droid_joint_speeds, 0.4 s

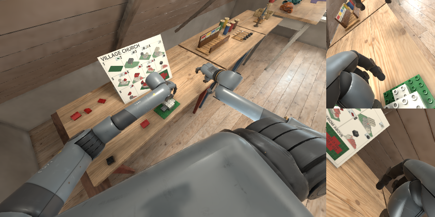R joints -34 59 9 121 9 -25 33, 495 -478 140, 46 -27 -85, 89 15 43, 36, tips 17 10 123, 27 82 125, 6 43 75, -13 40 67. L joints 52 0 -64 79 34 -59 20, 492 -258 65, 1 -2 -100, -48 88 -2, 38, tips 18 -9 124, 27 -83 125, 6 -44 74, -13 -40 67. Torso joints 602. Camera 112 -30 603, 49 -23 -84, -43 -90 0

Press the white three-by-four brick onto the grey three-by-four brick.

[0.01, 0.01, -0.01, -0.01, 0.01, 0.00, 0.00, 0.62, 0.000, 0.000, 0.000, 0.000, 0.000, 0.000, 0.000, 0.000, 0.000, 0.000, 0.000, 0.000, -0.01, -0.02, -0.02, -0.06, 0.00, 0.05, -0.02, 0.62, -0.002, 0.001, 0.000, 0.000, 0.000, 0.000, 0.000, 0.000, 0.000, 0.000, 0.000, 0.000, -0.001]
